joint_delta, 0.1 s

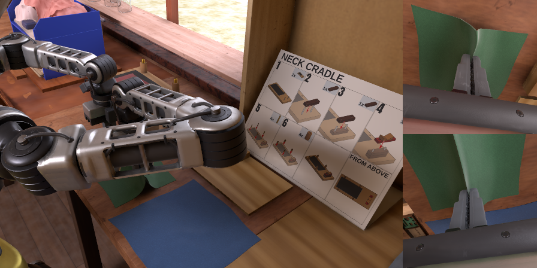R joints 108 61 -108 136 -85 82 8, 305 -203 944, 0 0 -100, 92 -40 0, 2. L joints 90 5 -89 95 -90 91 156, 369 -59 943, 0 0 -100, 92 -40 0, 2. Torso joints 392. Base. Camera -228 -685 1517, 72 41 -56, 50 -87 1

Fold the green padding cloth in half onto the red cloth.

R514502514497524515494503 L512500511498513512499502 B500500500
